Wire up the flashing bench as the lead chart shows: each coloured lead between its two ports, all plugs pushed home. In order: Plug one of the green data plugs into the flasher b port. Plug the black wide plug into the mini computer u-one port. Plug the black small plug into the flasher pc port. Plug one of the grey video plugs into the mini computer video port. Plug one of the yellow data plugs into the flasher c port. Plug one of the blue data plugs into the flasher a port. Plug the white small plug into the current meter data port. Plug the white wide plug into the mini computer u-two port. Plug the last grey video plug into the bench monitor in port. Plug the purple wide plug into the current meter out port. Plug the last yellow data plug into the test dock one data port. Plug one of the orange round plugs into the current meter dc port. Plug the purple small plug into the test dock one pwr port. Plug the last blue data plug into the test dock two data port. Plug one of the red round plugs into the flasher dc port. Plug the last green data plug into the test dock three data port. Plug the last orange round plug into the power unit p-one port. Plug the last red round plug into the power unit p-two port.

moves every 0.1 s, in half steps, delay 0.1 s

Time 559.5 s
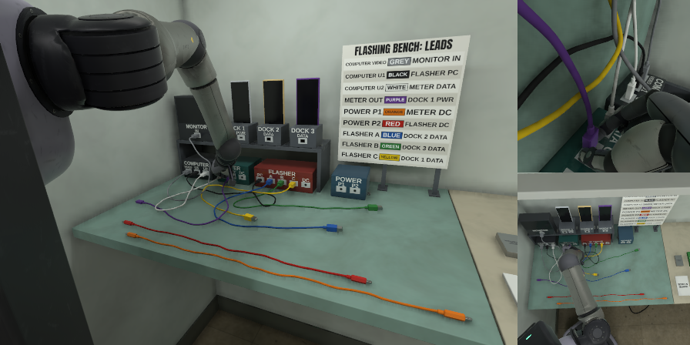C519 R475584482539565566410512542004t514529605i514552605m506538552r492537546e465485414

hold
hold
R505500509500504500500t502531484i506471484m500500501r500499501
R506500511500508500500t504539476i508464476
R507500514500510500500i508463475
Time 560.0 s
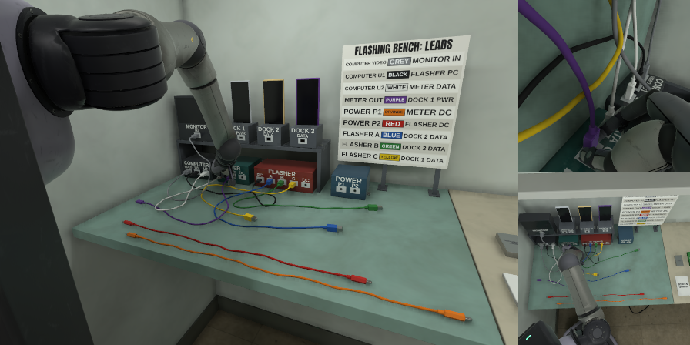C519 R475584483539565566410512542003t514529604i513552605m506538552r492537546e465485414

R509500513t504539475
R510500515502506499500
R513502516
hold
Rt503537477
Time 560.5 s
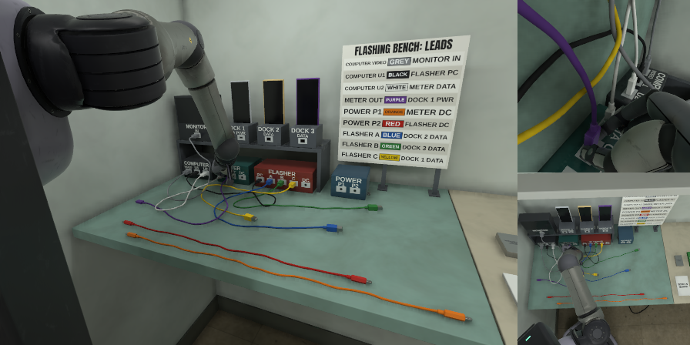C519 R476584483542565564412512546002t514531604i513552605m506538553r492536547e465486414

hold
hold
R505500506t502534480i508463477r500501499
R503500501t501530484i507466481
R498500496t500527487i506469484
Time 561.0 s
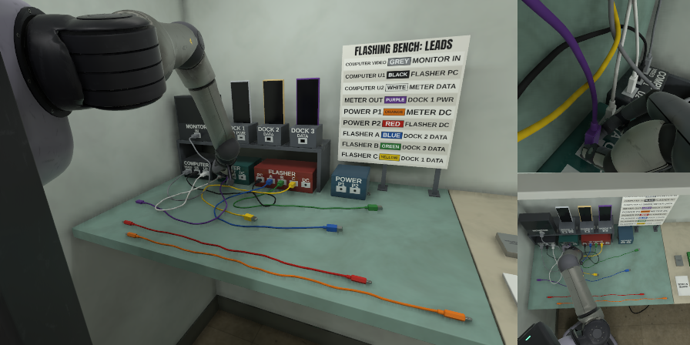C519 R476584484542565564412512546002t514531604i513553605m506538553r492536547e465486414

R495498491t500525488i506471486
Rt500524489i505473487
Rt500523489i505474488
Rt500520492i504477490m500500499
Rt501522491i504476489
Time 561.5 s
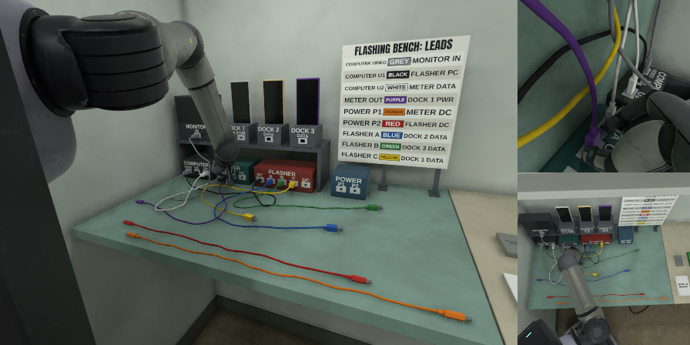C519 R476584483542564564412512546003t512530604i513553605m506538553r492537546e464485414

Rt501521491
hold
Rt501520492i503478491
R498498496t501519492i502479491
Rt501518493
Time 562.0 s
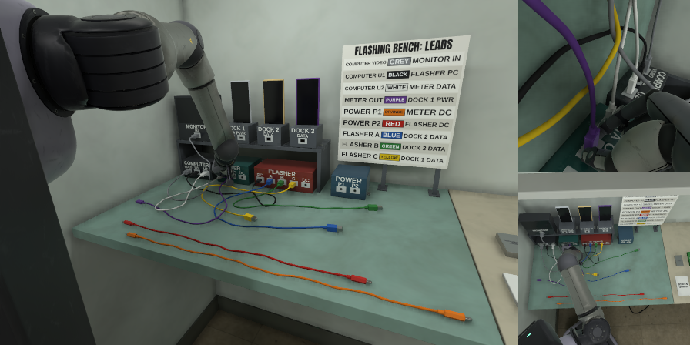C519 R476584483542564564412512547003t512530604i513553605m506538552r492537546e464485414

R500498500i503480492
Rt500509497i495488496
Rt499500500i494499500
Rt501499500i500502500
Rt501498500i500503500
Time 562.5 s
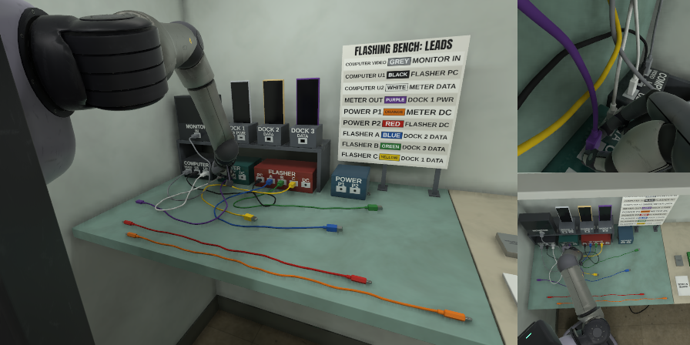C519 R475584483542565564412512546004t511528604i513553605m506538552r492537546e464486414

Rt501497500i500504500
Rt501493500i500505500m500499502r500499502
Rm500499505r500498505
Ri499501500m499500506r500498506
Rm499500506r500498506
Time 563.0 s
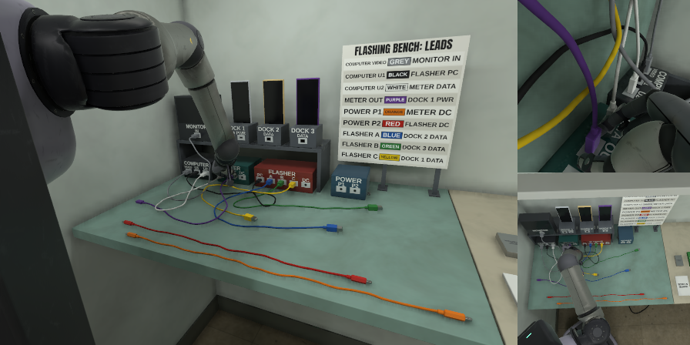C519 R476584483543564564412512547013t512522605i514559605m506537554r492536548e464486414

Rm499500505r500499504
Rm500500502r500499503
Rm500500502r500500502
Rm500500502
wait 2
R495496494
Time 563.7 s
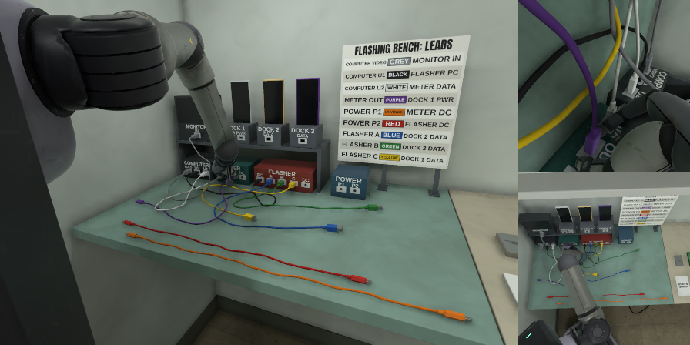C519 R476584483543564564412512546015t512521605i513559606m505537562r492534555e464486414

R492496489
R489496483e499490498
R490496481
hold
hold
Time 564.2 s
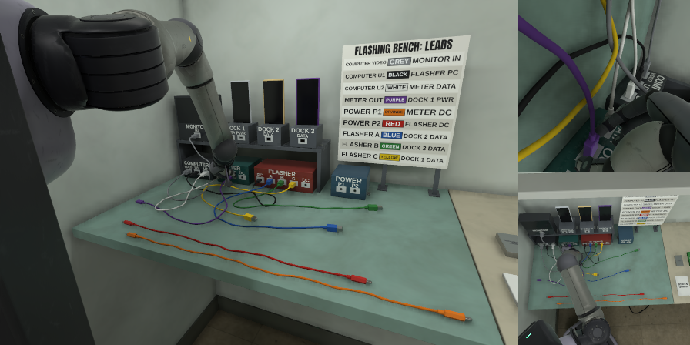C519 R475584481543564564412512547015t512521605i513559606m505537562r492534555e464484414

hold
hold
Rt500505500i500494500
hold
Rt500505500i500494500
Rt500505500i500494500
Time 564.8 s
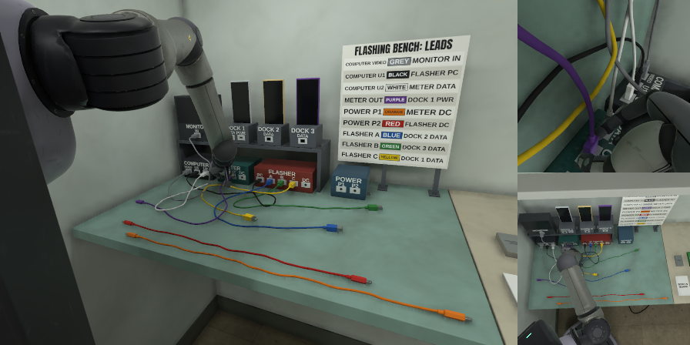C519 R474584481542564564412512546009t512524605i513554606m505537562r492534555e463484414

Rt500505500i500499500
Rt500505500
Rt501506498i502491497
Rt501512495i502484494m500500497r500500498
Rt502517493i504478492
Rr500500497
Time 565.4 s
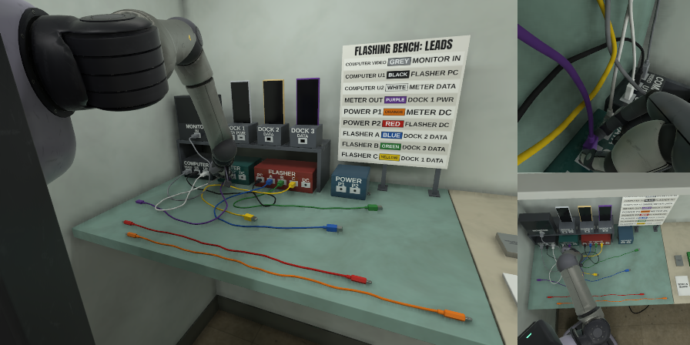C519 R474584481542564564412512546004t513528605i513552606m505537562r492534555e463484414

Ri502481492m500500497
Rt501518493i494482492r500500498
Rt502518493i492482492m500500497r500500498
hold
Rt504519493m500500498r500500498
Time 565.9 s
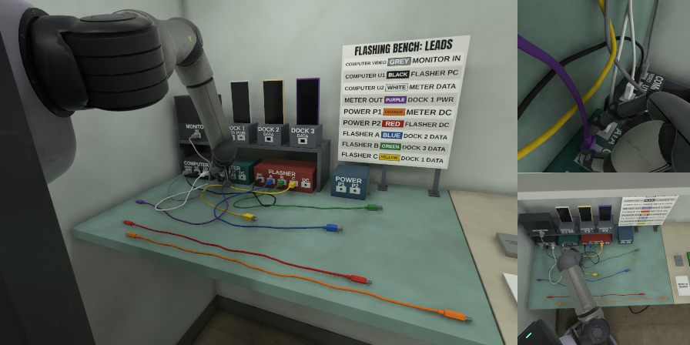C519 R474584481542564564412512547004t513527604i522549605m505537557r492534552e464484414

hold
Rt506520493m500500498r500500498
hold
R496498497500504500500
R495498498500510500500t506519493m500501498r500501498
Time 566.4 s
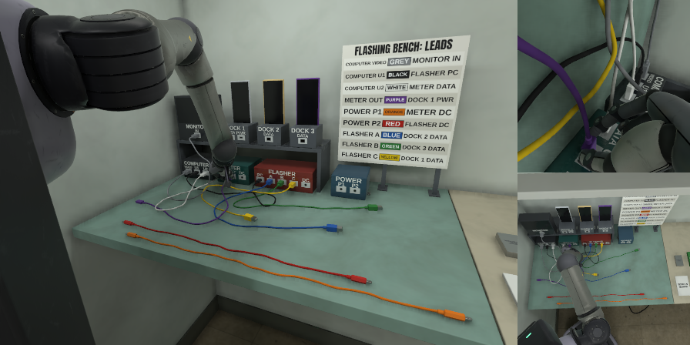C519 R474584481542564564412512546004t514527604i520550606m505537554r492534549e464484414

R493498499500516500500
R491498500500518500500
R491498500499516498500
Rt507519492r500501500
hold
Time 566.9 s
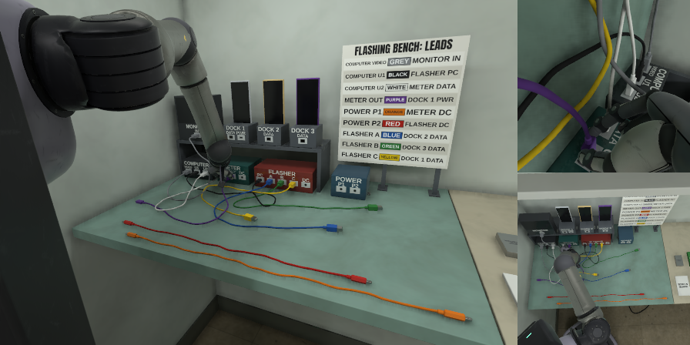C519 R474584481548565559417512555005t514527605i520549606m505538553r492535547e460484414

R498498496500502500500
R498498496
hold
Rt507524490i498477489
R500498500t508536480i501467478m500500501
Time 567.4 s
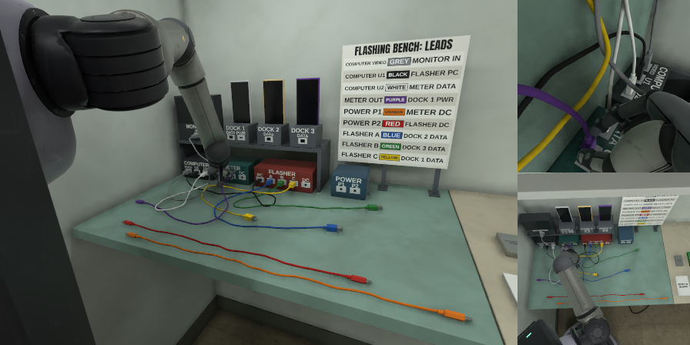C519 R473584481549565558418512556005t515527604i520549606m505538553r492536547e459484414

R503498501t509541474i504463472
R506498503t509541474i508463475
R510498506i509464476
R513498507m500500499
R514500509
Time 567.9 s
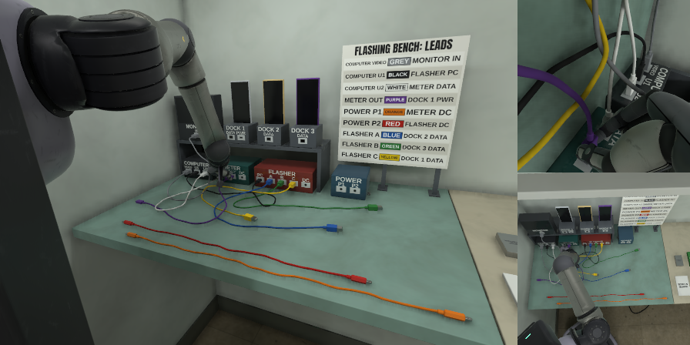C519 R473584482549565559418512555003t518529604i513550605m505538553r492536547e460484414

R515500510t504538475i510463475
R515502510
R513502511
R513502511t502537477
hold
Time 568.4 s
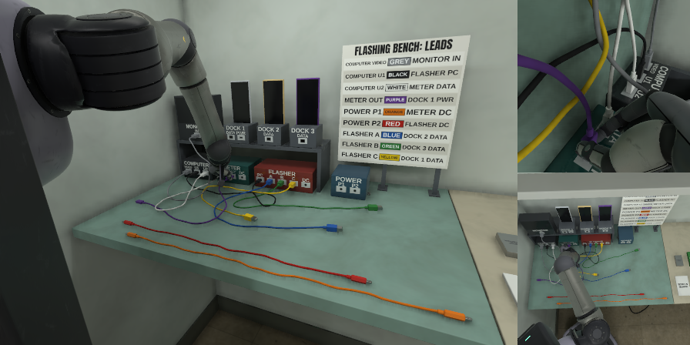C519 R474584482549565559417512555002t520530603i513551605m505538552r492536547e461485414

R512502510t501536477i510461474
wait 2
R509500504502496499500t500536477i510460473
R507500501502490499500
R509500500502484499500
R511500499502484499500t499536478
R510500502500488500500
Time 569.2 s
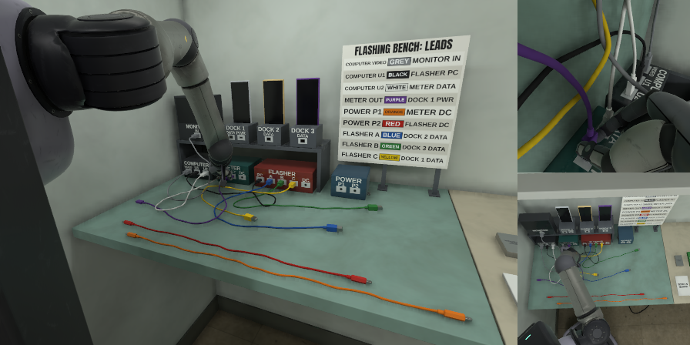C519 R474584482546565561415512551002t520531603i513551605m505538552r492536547e462485414

hold
Rt499534479i510458471
R506498503
hold
Rt498533479i510458470
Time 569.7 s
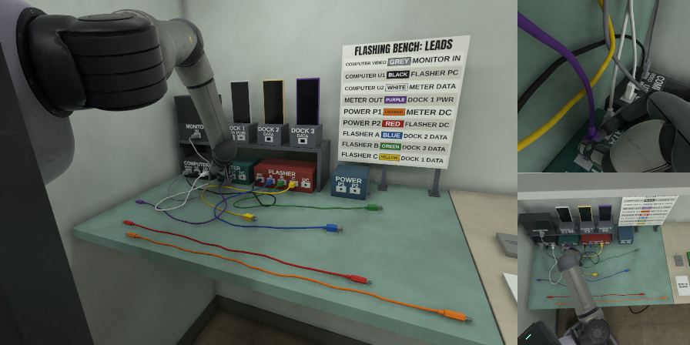C519 R474584482542565563412512546001t519532603i513553606m505538552r492536547e464485414

R507500505
R510500506
R511500508t497533480i510457470
R513500511
R514500513
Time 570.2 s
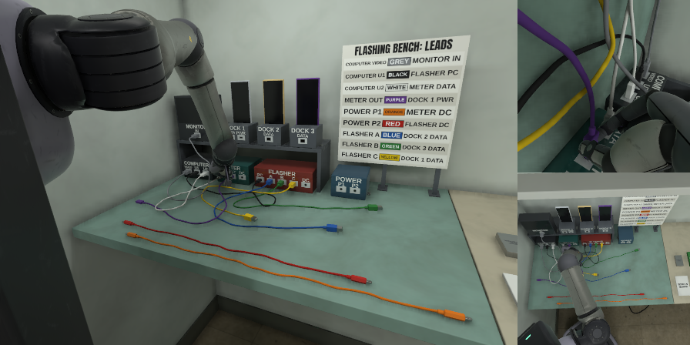C519 R474584482542565563412512546001t518532603i513553605m505538552r492536547e464485414

R515500515
R517500516
R518500518
Rt497532481
R516502518t502534478i510458472
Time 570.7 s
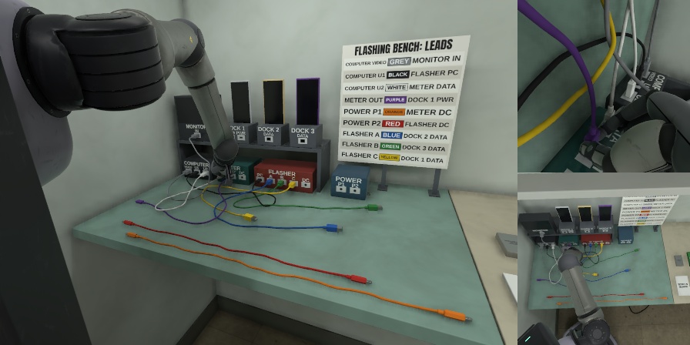C519 R475584482542565563412512546001t517533603i513554606m505538552r492536547e465485414

hold
hold
hold
R507500505t504533480i509460476
R504500500t503529483i507464480
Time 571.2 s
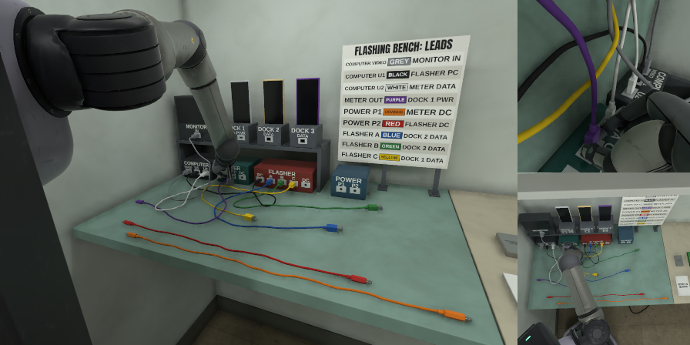C519 R476584483542565563412512546001t515532603i513553605m505538552r492536547e466486414

R500500496t503526486i507466483
R497498490t503524488i506468485
Rt503523489i506470486
R498498492t503522489i505472487
Rt503522490i505473488
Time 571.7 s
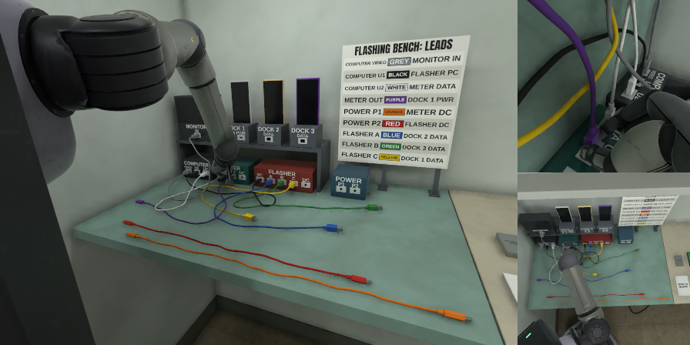C519 R475584483542565564412512546002t514531603i513553606m505538552r492536547e465485414

Ri505474489
Rt504521491
hold
R503498496t506531482i508465481m500500501
R506498499t507537475i510460474
R509500504t507538474i510459473
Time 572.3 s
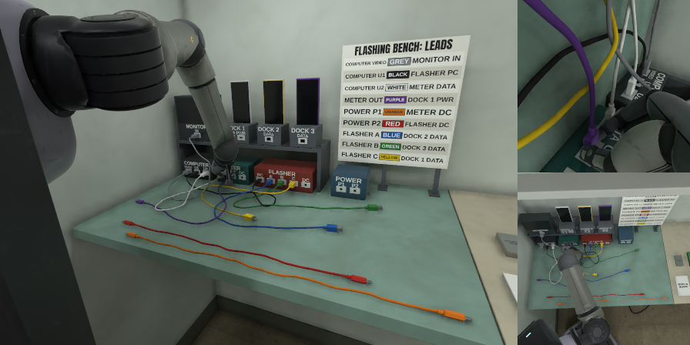C519 R475584483542565564412512546002t514530604i513553606m505538552r492536547e465485414

R512500505
R513500507t506537476
Rt506536476
R506500503
R502500499
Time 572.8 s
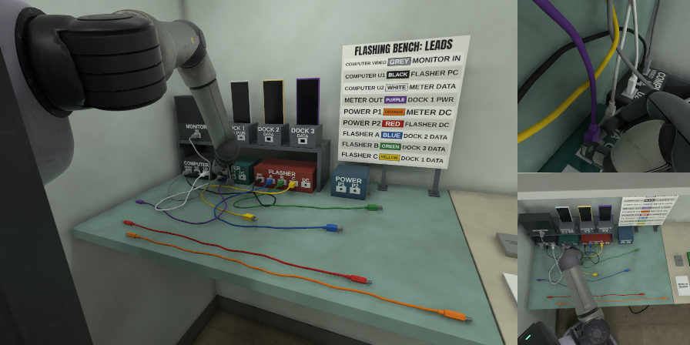C519 R476584483542565564412512546001t516533603i513554606m505538553r492536547e466485414

R500500496
hold
hold
hold
Rt504528485i508465482
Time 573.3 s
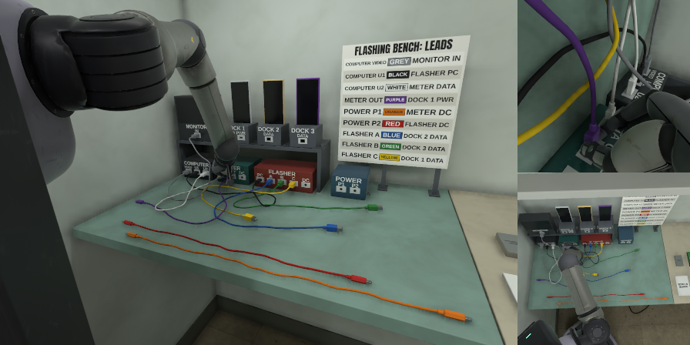C519 R476584483542565564412512546001t516533603i512554606m505538553r492536547e465485414

Rt501510496i502487496
Rt500499500i500501500
Rt500499500i500503500
Rt501497500i500503500
Rt501496500i500503500
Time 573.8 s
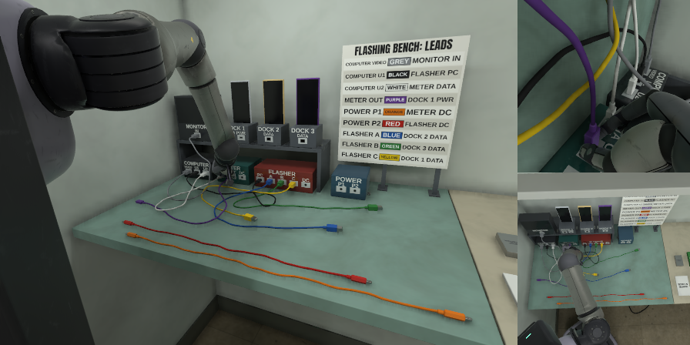C519 R476584483542565563412512546004t516531603i512557606m505538553r492536547e465485414

Rt499492500i500503499m500498503r500499504
Rt497493501m500499503r500498505
Rt497494501i500500499m500500505r500498506
Ri500498500m500500505r500499505
Rm500500505
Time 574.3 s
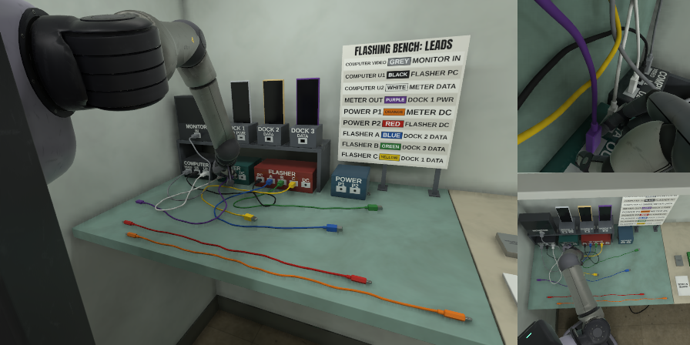C519 R476584483543565563412512547013t514523604i512560605m505537556r492534552e465485414

Rt499499500i500498500m500500502
Rm500500502
Rm500500502
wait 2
R494480488
R487460475
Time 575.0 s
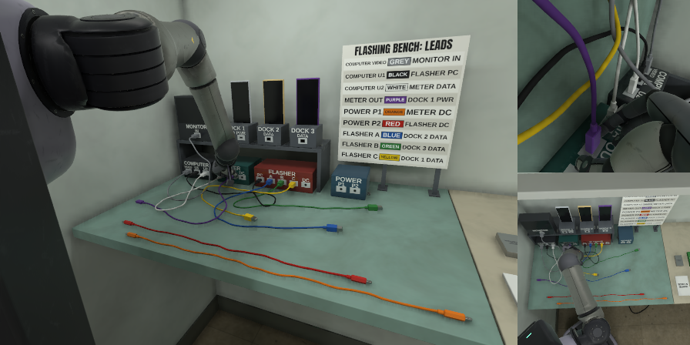C519 R476584483543565563412512547014t513521604i512558605m505536562r492534555e465485414

R476438454
R467428436
R459426418
R455432406t500499500
R453438402e464420462
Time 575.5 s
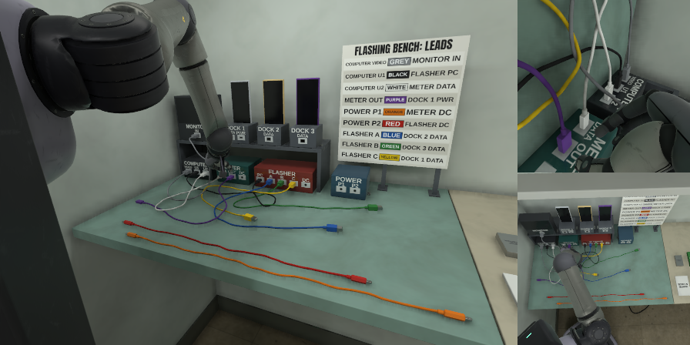C519 R472573474542565563412512547014t513521604i512558605m505536562r492534555e461472411

R455446406
R462454418
R468464435
R480478458
R489488479
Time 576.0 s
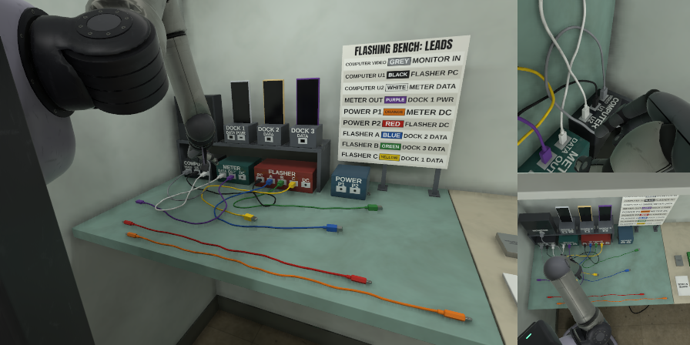C519 R464563457543565563412512547015t513520604i512558605m505536562r492534555e454458404

hold
hold
hold
R497500499501500502500
R496500500503504505500
R490502503507514514500e524508508
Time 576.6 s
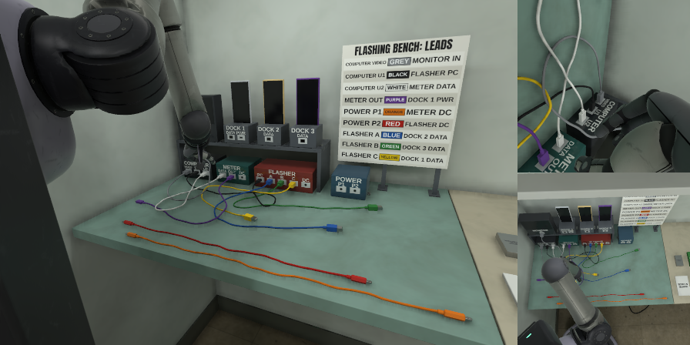C519 R463562454542565563412512547015t513520604i512558605m505536562r492534555e453457402

R488502506515526524500e545512513
R491500509520540535500e569520516
R502496508526556541500e587528515
R518494504528572544500e604536513
R539494493526588541500e616546507
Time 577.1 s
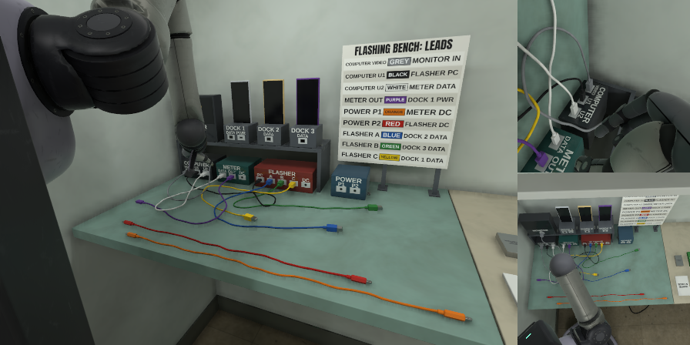C519 R461562456543566561423492563015t513520604i512558605m505536562r492534555e462459405

R563494478521602536500e626554499
R582498457510610528500e631560488
R592502434499616523500e630562477
R593504411484614517500e623564467
R585504395472608512500e612562459
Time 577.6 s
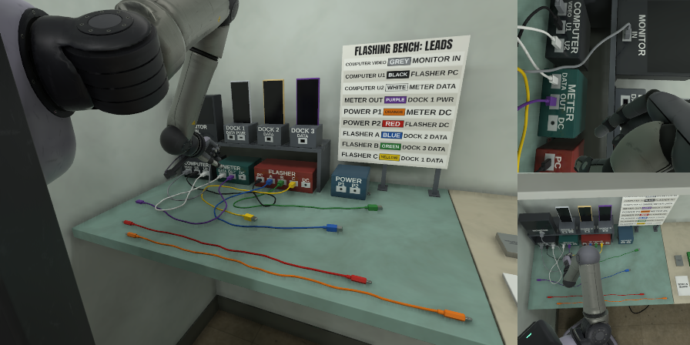C519 R474561450560572534484469594015t513520604i512558605m505536562r492534555e487470404

R571502386464596510500e598558455
R553498391462580509500e582550455
R538494404464564510500e565540457
R525492426470546507500e547530464
R513494451478530505500e529520478
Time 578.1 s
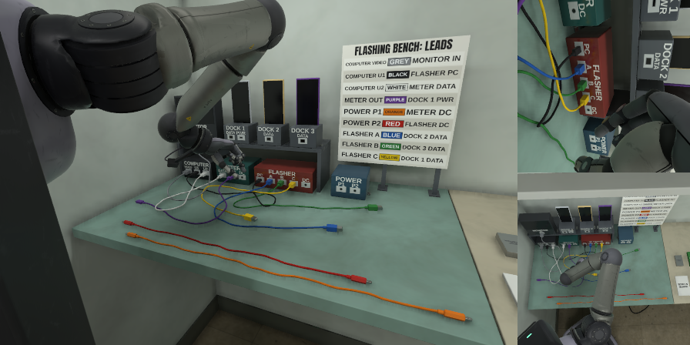C519 R489562428558578477547491588015t513520604i512558605m505536562r492534555e506481396

R504496473
hold
hold
hold
hold
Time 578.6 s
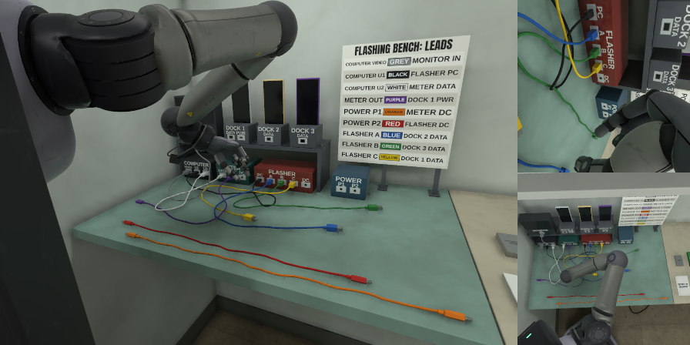C519 R490561421552576462558500581015t513520604i512558605m505536562r492534555e510483393

R500518500
R500538500
R500562500
R498572501502502499500
R497572499
R497562499
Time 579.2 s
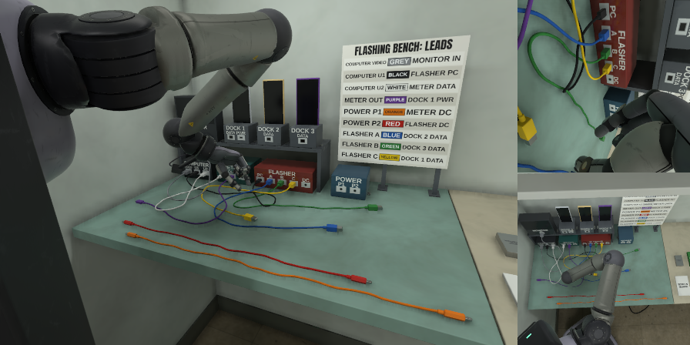C519 R491569421553576462559500581015t513520604i512558605m505536562r492534555e507486397

R497540499501500502500
R499520498
hold
hold
hold
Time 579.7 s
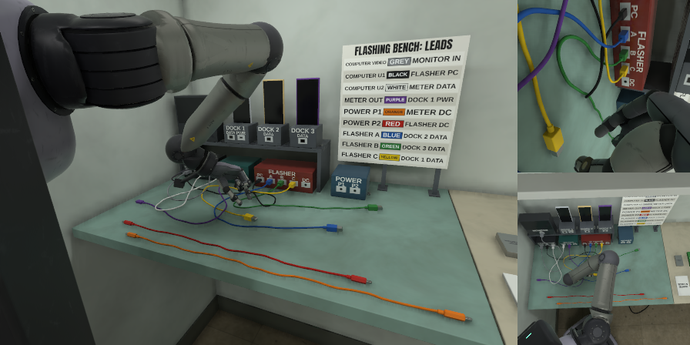C519 R490578421552577462559500581015t513520604i512558605m505536562r492534555e504490400

R501514497500498500500t500501500i500498500
R504532495i500499500
R506548495
R506556495500498500500
R503550496
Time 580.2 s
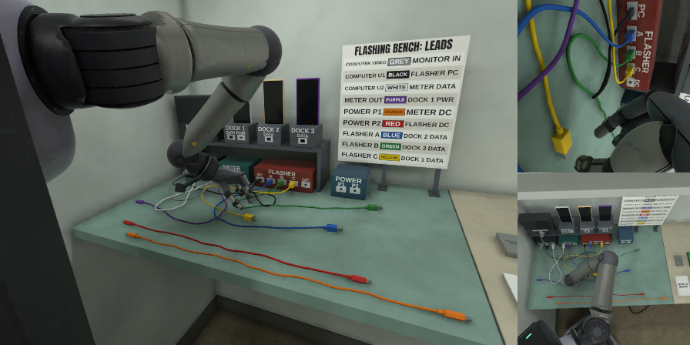C519 R491582421552577462558500581014t513521604i513557605m505536562r492534555e503492401

R501540497e491526509
R499524498e493518504
Re500510500
hold
hold
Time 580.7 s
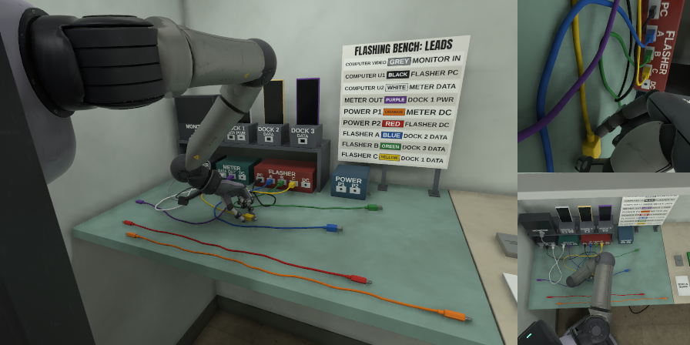C519 R492589420552577463558500582013t512521604i512558605m505536562r492534555e501497402

hold
Rt500504500i500495500
hold
R499500498i501494500
Rt500504500i501493499
Ri501492499
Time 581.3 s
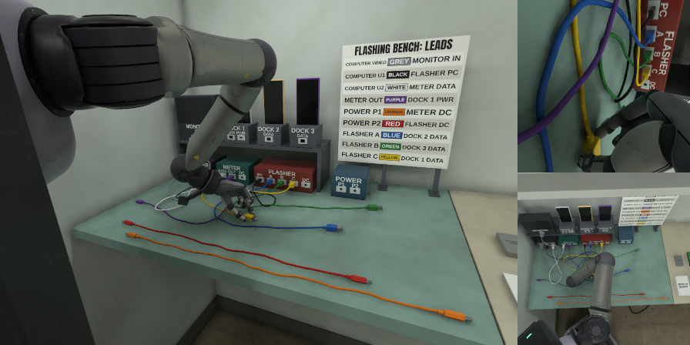C519 R492589421553577463558500582009t512525604i512556606m505536562r492534555e501497402

Rt500504500i501492499
Rt500504500
Rt500501500i500497499
Rt501507498i502490497m500500499
Rt502514494i503482493m500500497r500500498
Rt502520492i504477490
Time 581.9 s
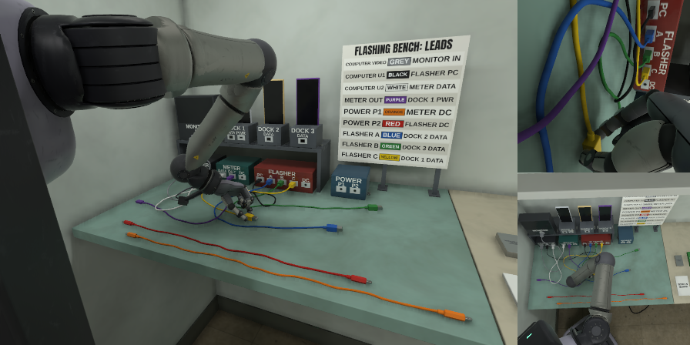C519 R492589421553577463558500582004t512528604i513552606m505536562r492534555e501497402

Rm500500497r500500497
R498498496m500500497
R497494499r500500498
R497488499t503518493m500500497r500500498
R497482499r500500498
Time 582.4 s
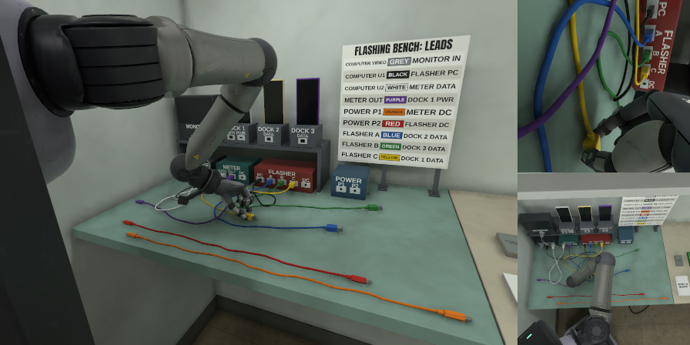C519 R492589420553577463558500582002t511529604i515551606m505537557r492534552e501497402

R499474498t504516494i501481492m500500497r500500498
R499472498t503509497i499488496r500500498
R499472498t504507498i499490497m500500498r500500498
R497476499t504508498m500501498r500501498
R497482499i500490497
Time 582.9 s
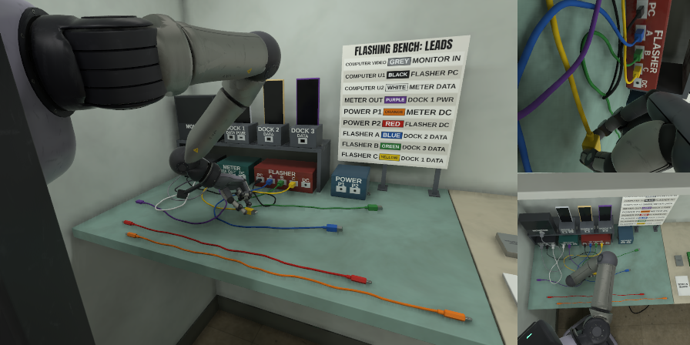C519 R492584420552577463558500582003t513528604i514551606m505537554r492534549e503494401

hold
hold
Rt500510497r499501499
hold
hold
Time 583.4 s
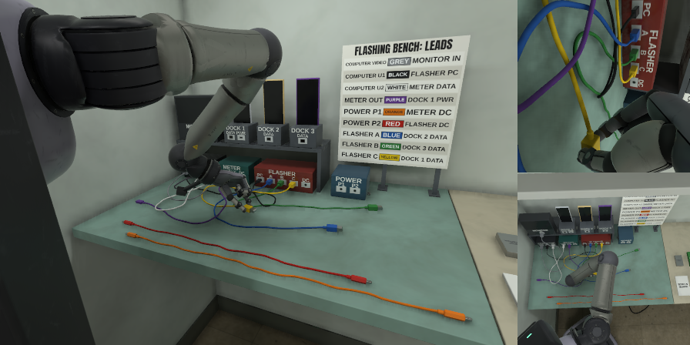C519 R492583420552577463558500582004t514528604i513550606m505538553r491535547e504493400

R495490507500492500500
R490482516500482500500
R484470529500468500500
R478464536502460499500
R477458542502454499500e506474490
